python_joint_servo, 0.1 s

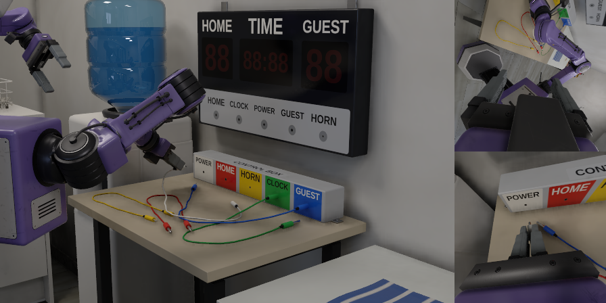R joints 123 33 49 103 36 84 83, 633 -235 876, 66 -39 -64, -51 -86 0, 10. L joints 156 21 35 78 46 -103 42, 464 60 1150, -22 -67 -71, -19 -69 70, 94. Torso joints 601. Camera -1030 -910 1305, 93 29 -21, 30 -95 0
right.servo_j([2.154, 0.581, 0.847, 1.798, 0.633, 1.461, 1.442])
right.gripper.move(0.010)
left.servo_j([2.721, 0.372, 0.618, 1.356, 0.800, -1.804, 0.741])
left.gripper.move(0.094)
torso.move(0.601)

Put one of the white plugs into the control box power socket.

right.servo_j([2.026, 0.510, 0.861, 1.560, 0.658, 1.388, 1.421])
right.gripper.move(0.000)
left.servo_j([2.721, 0.373, 0.618, 1.356, 0.801, -1.805, 0.741])
